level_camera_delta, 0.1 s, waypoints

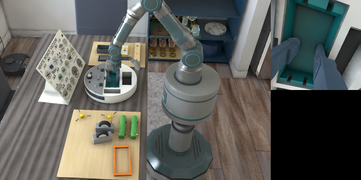R -100 1295 1518, 0 100 0, 100 0 1, 36. Base. Camera 2103, 1 67 74, 100 -2 0

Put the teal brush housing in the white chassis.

R500496500500500500500 B500501500
